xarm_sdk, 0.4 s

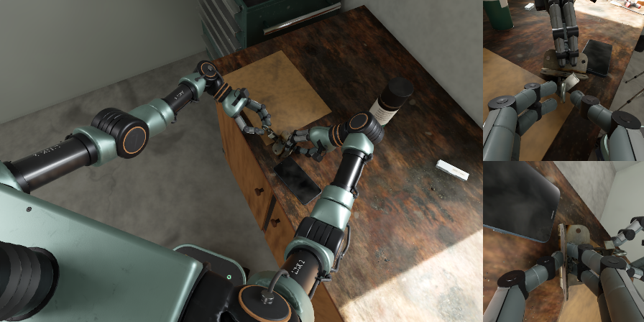R 554 -213 28, -8 69 -72, 15 73 67, 0, tips 0 -6 144, 12 7 147, -12 6 146. L 581 -108 49, -19 -87 -46, -98 19 4, 15, tips 0 17 145, 12 -16 146, -12 -15 145. Camera 125 -215 829, 38 15 -91, 34 -94 -2
right.set_servo_cartesian([553.9, -212.9, 28.1, 137.1, -9.1, 177.1])
right.set_gripper_position(0)
right.move_thumb(0.0, -6.3, 144.1)
right.move_index(11.5, 6.8, 146.6)
right.move_middle(-11.5, 5.8, 146.1)
left.set_servo_cartesian([580.9, -107.9, 48.8, 175.6, -62.3, -97.4])
left.set_gripper_position(102)
left.move_thumb(0.0, 16.6, 144.6)
left.move_index(11.5, -16.1, 145.9)
left.move_middle(-11.5, -15.1, 145.4)

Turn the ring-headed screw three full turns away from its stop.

right.set_servo_cartesian([553.7, -212.7, 27.6, 137.1, -9.0, 177.1])
right.move_thumb(0.0, 14.8, 132.4)
right.move_index(11.5, -18.7, 131.0)
right.move_middle(-11.5, -19.7, 130.0)
left.set_servo_cartesian([581.7, -107.9, 49.0, 175.8, -62.5, -97.5])
left.set_gripper_position(179)
left.move_thumb(0.0, 22.3, 145.4)
left.move_index(11.5, -21.1, 146.9)
left.move_middle(-11.5, -20.2, 145.9)
